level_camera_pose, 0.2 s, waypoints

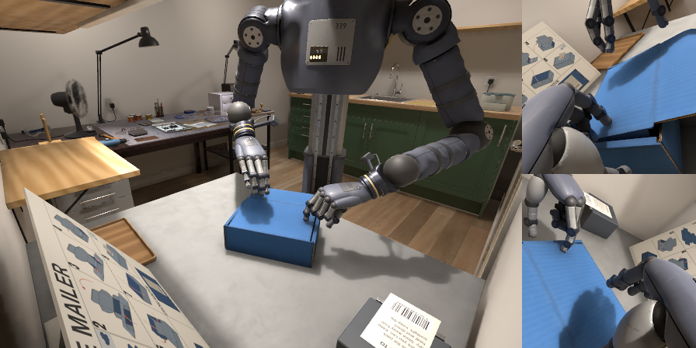R -4 301 636, 7 98 -20, 31 -21 -93, 90, tips 15 -6 125, 21 96 127, 4 102 125, -12 102 122, -28 101 104. L 146 358 556, -37 92 8, 92 36 14, 33, tips 15 -13 124, 15 -79 125, 6 -44 74, -9 -40 66, -21 -38 59. Base. Camera 440, 0 39 92, 100 0 0
R499575409507598480531479407090t500500500i500500500m500500500r500500500l500500500 L536590389463592508592536514033t500500500i500500500m500500500r500500500l500500500 B500500500

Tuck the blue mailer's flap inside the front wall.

R506576409505598480522479405083t500508501i500503498m500499500r500498500l500499501 L537590389463593508592536514032i500503500r500500499l500500499
